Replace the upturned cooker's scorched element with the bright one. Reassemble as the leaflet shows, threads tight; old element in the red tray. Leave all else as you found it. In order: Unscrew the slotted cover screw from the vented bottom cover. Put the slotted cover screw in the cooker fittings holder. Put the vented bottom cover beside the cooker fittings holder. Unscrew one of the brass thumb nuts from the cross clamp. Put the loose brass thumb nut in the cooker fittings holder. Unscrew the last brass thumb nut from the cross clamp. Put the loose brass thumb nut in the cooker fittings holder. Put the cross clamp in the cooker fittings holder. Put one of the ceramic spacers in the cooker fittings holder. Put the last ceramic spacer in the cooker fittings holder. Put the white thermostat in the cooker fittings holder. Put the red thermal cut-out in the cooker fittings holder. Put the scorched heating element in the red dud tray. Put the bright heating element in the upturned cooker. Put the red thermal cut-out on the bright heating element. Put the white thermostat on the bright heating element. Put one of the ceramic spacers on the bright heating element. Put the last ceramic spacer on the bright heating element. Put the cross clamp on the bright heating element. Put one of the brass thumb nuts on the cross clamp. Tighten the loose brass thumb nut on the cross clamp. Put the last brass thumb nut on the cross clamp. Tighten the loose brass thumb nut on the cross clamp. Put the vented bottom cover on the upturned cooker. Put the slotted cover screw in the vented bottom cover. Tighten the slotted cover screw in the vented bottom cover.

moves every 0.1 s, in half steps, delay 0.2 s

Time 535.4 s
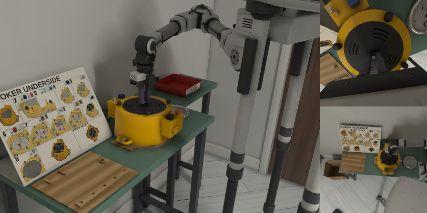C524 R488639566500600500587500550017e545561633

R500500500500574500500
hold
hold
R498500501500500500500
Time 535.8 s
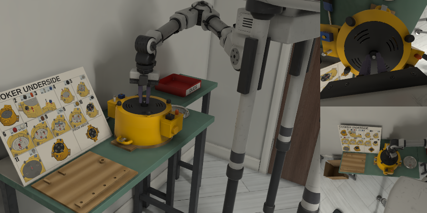C524 R488639566500600500599500486010e546559632

hold
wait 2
R498500501500450500500
R498500501500400500500
R498500501500378500500
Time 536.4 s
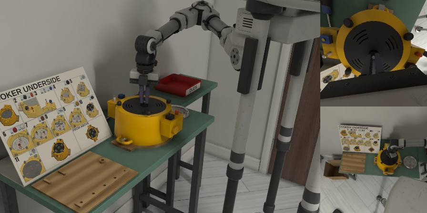C524 R488639566500600500599500486009e546559632

R498500501500376500500
R498500501500376500500
R498500501498376501500
R498500501498376501500
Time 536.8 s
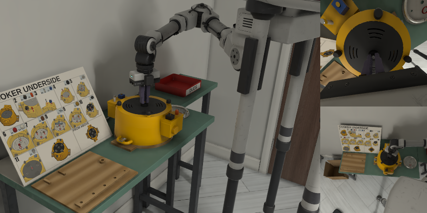C524 R488639566501600500573500568009e545563633

R498500501498376501500
R498500501499376503500
R500500500498376501500
R500500500500376500500
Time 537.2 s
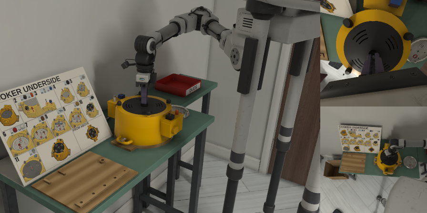C524 R488639566501600500493500600009e545567634

R500500500500378500500
R500500500500378500500
R500500500500376500500
R500500500498376501500
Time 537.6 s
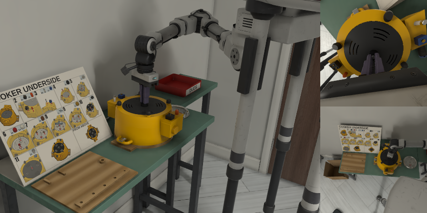C524 R488639566500600500418500557009e545569635

R500500500498378501500
R500500500500378500500
R500500500500376500500
R500500500500376500500
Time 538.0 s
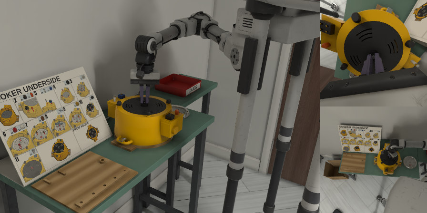C524 R488639566500600500404500472009e545572635

R500500500500376500500
R500500500500378500500
R500500500500378500500
R500500500500376500500
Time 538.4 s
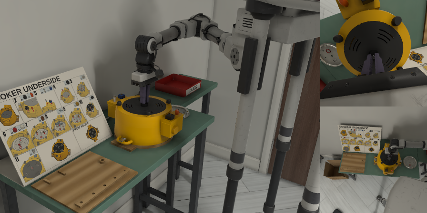C524 R488639566500600500462500408009e545574635

R500500500500384500510
R500500500500426500508
hold
R500500500500496500500
